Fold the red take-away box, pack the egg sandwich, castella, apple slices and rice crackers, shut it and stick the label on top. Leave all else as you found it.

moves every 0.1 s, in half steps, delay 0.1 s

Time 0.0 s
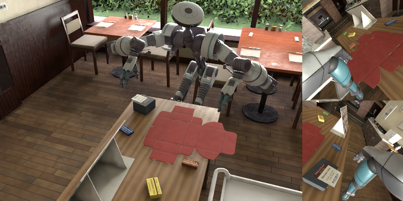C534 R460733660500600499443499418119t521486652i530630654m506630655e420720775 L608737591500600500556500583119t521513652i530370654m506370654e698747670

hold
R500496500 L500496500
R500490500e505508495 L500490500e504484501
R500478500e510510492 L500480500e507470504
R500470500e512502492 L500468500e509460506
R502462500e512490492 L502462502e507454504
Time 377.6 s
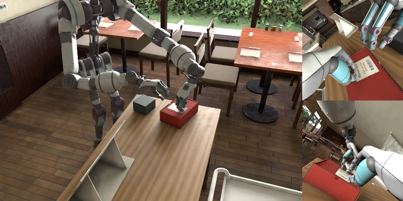C534 R516746629558573465563432463029t521533653i529583654m506583654e355741671 L547758617501600501558499582018t521461653i530423655m506422654e513682731

R467456435509500514500t500490500i500510500m500509500 L460502533
R465458429508498511500t500489500i500510500m500510500e474426422 L474522523
R465468422506498510500i500507500m500508500e471428428 L488538510
R463474412506500510500t500495500e471430437 L496540500
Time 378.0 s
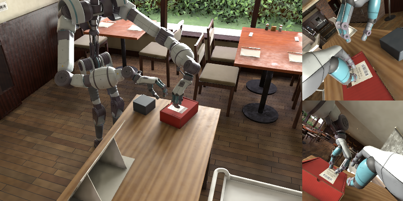C534 R510735616552580469569440460051t521523653i529594654m506594654e350726654 L540756622501600500558500582020t521462654i530422655m506422654e520687744

R464476415506500510500e474432443 L498526499
R464468419505500507500e476432448 Lm500500501
R476482447 L498506504t500499499
R493494476503500504500 L495490504
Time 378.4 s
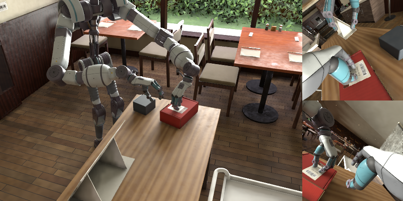C534 R501729599547584472572446458060t521518653i529597654m506598654e345712642 L540759622501600500558500582020t521463654i530422655m506422654e519688743

L481478515
R502496501500500500500 L464472529
L461494531
L473522522
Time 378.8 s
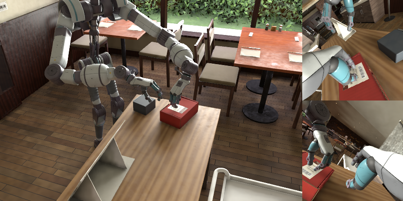C534 R501728595546585473573447457060t521518653i529597654m506598654e344710640 L536755624501600500558500582020t521462653i530422655m506422655e523689750

L487534507
L497536501e495508497
R502506496 L501526498
L502516501m500499500
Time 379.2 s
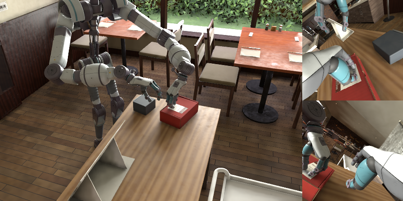C534 R500728596546585473573447457060t521518653i529597654m506598654e344710640 L532760627500600500558500582020t522463653i530422655m506423654e524692753

L501498503i500499500
L501474503t498502501i500497500m500497500
L508448506t499506501i500494500m500493500
L516432517t500508500i500492500m500491500
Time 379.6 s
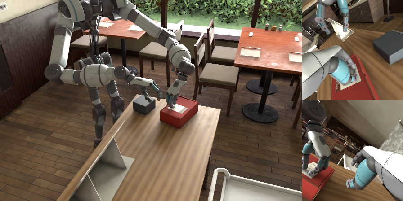C534 R500729596546585473573447457060t521518653i529597654m506598654e344710640 L532758627500600500558500582021t521463653i530421655m506421654e524692754

L525436538t500510500i500490500m500490500
L534438550t500511500i500490500m500490500e536474547
L543438555t500511500i500489500m500490500e538470552
L545440556t500508500m500492500
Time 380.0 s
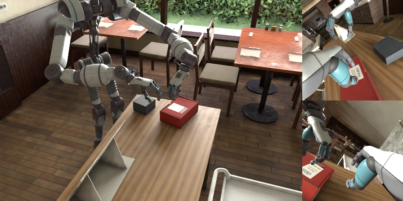C534 R500728596546585473573447457060t521518653i529597654m506598654e344710640 L537744633501600499558500582044t521474653i530410655m506409654e530687761

L542442557m500496500
L540440556
L528458537
L512482516
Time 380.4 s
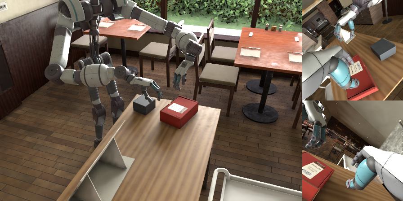C534 R501728596546585473573447457060t521518653i529597654m506598654e344710640 L546731645501600499558500582059t521481653i530402655m506402654e537681772

hold
hold
hold
hold
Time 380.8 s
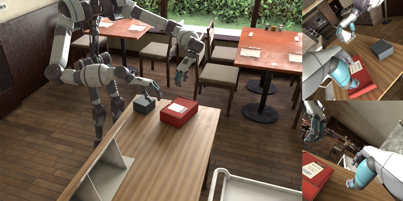C534 R500729596546585473573447457060t521518653i529597654m506598654e344710640 L547729647500600500558500582059t521482653i530402655m506402654e538680774

R498500504
R497498505 L501500503
R498498504
hold
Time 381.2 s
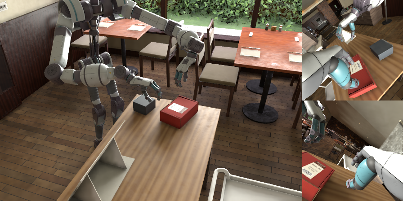C534 R500728596546585473573447457060t521518653i529597654m506598654e343710640 L547729647500600500558500582059t521482653i530402655m506402654e538680774

hold
hold
hold
hold
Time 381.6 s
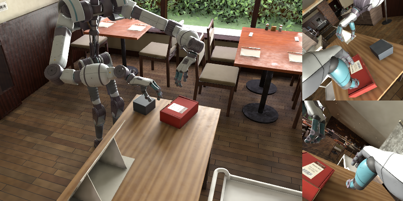C534 R500728596546585473573447457060t521518653i529597654m506598654e343710640 L547729647500600500558500582059t521482653i530402655m506402654e538680774

hold
hold
hold
hold
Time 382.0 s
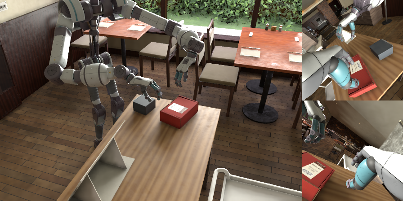C534 R500728596546585473573447457060t521518653i529597654m506598654e343710640 L547729647500600500558500582059t521482653i530402655m506402654e538680774

done
